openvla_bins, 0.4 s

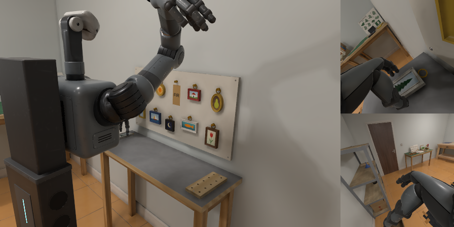R 72 -214 542, 68 68 25, 8 27 -96, 96, tips 17 -10 123, 29 104 124, 6 104 124, -13 40 66. L -335 131 1622, -3 97 26, 73 20 -65, 74, tips 17 -1 123, 28 -92 125, 6 -92 125, -13 -40 67. Base. Camera 596, 2 -96 -26

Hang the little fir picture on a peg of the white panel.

128 128 128 128 128 128 255 128 128 128 128 128 128 128 128 128 128 128 128 129 135 130 128 128 128 197 128 128 128 128 128 128 128 128 128 128 128 128 128 128 128
